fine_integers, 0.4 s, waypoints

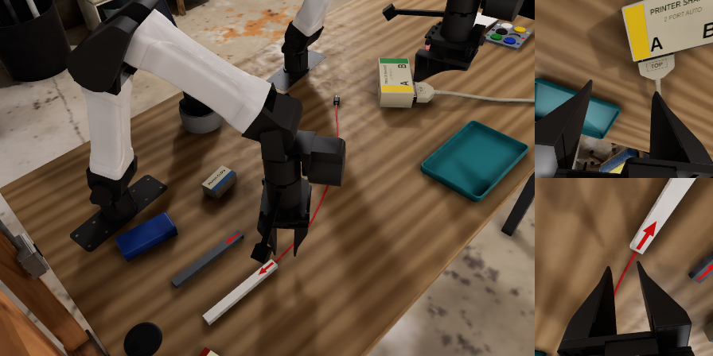R 391 -197 26, 2 1 -100, -86 -51 -2, 31. L 398 295 123, 0 1 -100, -8 100 1, 73. Camera 665 -533 661, -46 51 -72, 79 62 -6
39088,-19747,2582,-27125,15468,-170,3146,39781,29532,12252,1260,-31375,-100,7300

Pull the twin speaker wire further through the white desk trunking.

38428,-13547,2411,-24718,19015,-224,2881,39781,29532,12252,1236,-31375,-100,7300
